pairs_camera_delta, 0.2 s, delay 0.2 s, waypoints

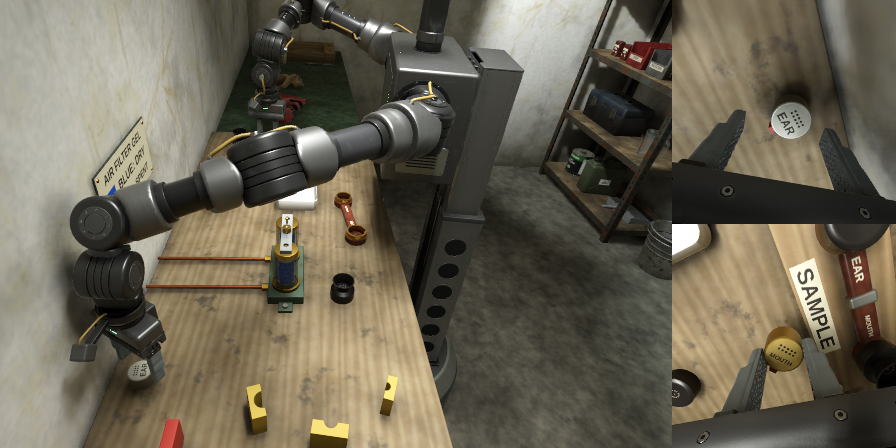R -222 -284 1391, -7 81 59, -99 -11 4, 36. L -340 240 739, -6 80 59, -87 -33 36, 74. Base. Camera 707, 7 -81 -59

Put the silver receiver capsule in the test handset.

R: position x=+1 y=+0 z=+0 rotation rx=+0.0 ry=-0.4 rz=-0.2 grip=-11 | L: position x=-1 y=+0 z=+1 rotation rx=-0.1 ry=-0.2 rz=+0.3 | base forward=+0 left=+0 turn_left=+0.0
